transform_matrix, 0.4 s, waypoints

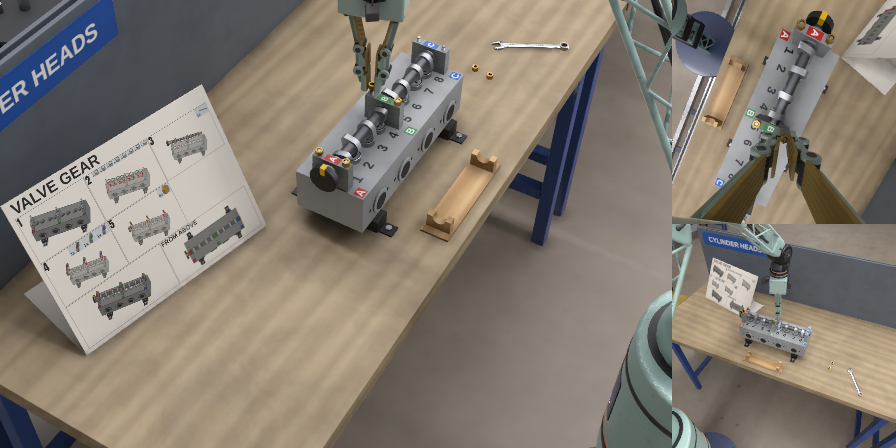R 763 -199 215, 0 0 -100, 96 29 0, 12. Camera 59 1106 1438, 35 -58 -74, -86 -51 0
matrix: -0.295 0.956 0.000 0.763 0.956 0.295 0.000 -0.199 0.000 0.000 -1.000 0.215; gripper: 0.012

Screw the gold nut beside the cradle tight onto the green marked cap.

matrix: -0.293 0.956 0.001 0.763 0.956 0.293 0.001 -0.198 0.001 0.001 -1.000 0.211; gripper: 0.000
